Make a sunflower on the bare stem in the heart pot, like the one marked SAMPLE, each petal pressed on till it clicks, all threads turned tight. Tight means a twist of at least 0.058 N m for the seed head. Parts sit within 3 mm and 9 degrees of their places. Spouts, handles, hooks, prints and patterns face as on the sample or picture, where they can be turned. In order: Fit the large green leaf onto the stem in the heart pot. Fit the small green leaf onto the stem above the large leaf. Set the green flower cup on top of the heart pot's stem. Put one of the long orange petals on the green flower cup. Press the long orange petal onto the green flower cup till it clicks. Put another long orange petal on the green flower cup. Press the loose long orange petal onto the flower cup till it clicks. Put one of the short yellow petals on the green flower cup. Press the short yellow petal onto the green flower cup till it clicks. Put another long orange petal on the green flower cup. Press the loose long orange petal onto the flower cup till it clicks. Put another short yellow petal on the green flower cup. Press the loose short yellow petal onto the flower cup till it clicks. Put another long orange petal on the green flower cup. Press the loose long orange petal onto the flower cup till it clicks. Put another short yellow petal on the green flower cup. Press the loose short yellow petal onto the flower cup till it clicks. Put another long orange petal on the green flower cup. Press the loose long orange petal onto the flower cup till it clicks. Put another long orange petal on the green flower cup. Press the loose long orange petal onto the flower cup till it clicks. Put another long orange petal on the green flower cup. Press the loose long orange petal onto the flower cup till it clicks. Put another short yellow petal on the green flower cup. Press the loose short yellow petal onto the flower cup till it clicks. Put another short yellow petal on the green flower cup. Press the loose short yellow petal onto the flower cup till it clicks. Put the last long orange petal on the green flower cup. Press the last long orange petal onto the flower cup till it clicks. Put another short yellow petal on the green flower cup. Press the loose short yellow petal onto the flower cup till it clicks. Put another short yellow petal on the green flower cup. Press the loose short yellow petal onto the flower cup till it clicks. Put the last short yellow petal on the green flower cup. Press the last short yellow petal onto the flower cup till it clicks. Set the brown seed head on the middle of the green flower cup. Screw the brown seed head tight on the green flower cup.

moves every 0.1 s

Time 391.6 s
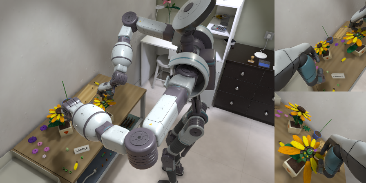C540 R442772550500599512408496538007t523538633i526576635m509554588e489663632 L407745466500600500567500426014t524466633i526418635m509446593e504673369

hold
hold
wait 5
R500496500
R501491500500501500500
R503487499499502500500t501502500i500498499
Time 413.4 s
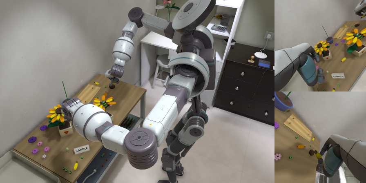C540 R455775605527588540425494566004t524540633i527574635m509554588e501661650 L407745466500600500567500426014t524466633i526418635m509446593e504673369

R519541533503509498500
R520544527503507499500
R520546521502504500500
R520549514501502500500
R520550508
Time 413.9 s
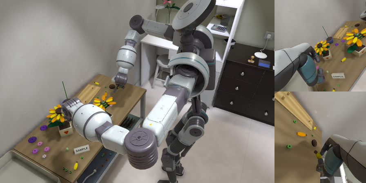C540 R466800617533586540431493572004t524540633i527574635m509554588e504676653 L407745466500600500567500426014t524466633i526418635m509446593e504673369

R517547502
R514540498
R508528497
R504518498
R501512499
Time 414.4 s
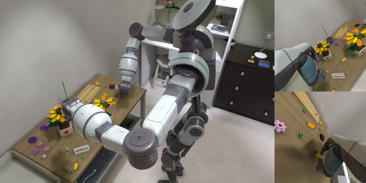C540 R471816617532586540431493572004t524540633i527574635m509554588e503690651 L407745466500600500567500426014t524466633i526418635m509446593e504673369

R500510499
R500507500
R500506500
R500504500
R500502500
